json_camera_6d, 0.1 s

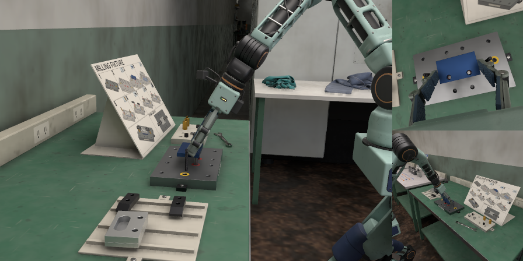R -4 36 1128, -50 82 27, 12 -24 96, 99. Base. Camera 387, 3 -97 -25
{"arm": {"position": [-0.004, 0.036, 1.128], "rotation": [-0.856, -0.516, -0.024, 0.120, -0.243, 0.963], "gripper": 0.099}, "base": [0.000, 0.000, 0.000]}

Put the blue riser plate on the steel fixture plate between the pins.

{"arm": {"position": [-0.004, 0.040, 1.129], "rotation": [-0.856, -0.516, -0.024, 0.120, -0.243, 0.963], "gripper": 0.089}, "base": [0.000, 0.000, 0.000]}
